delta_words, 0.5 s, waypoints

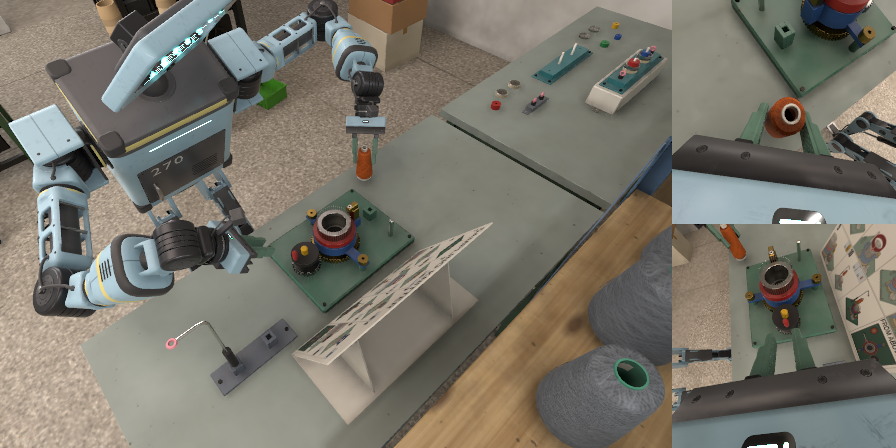R -185 707 501, 53 71 47, 65 1 -76, 23. L 47 817 882, -6 78 -62, -100 -1 9, 43. Base. Camera 1750, -3 78 62, 100 4 0

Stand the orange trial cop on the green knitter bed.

R right 0 L right 1 up 30 near 2 tipaway 0 close 2 B500500500
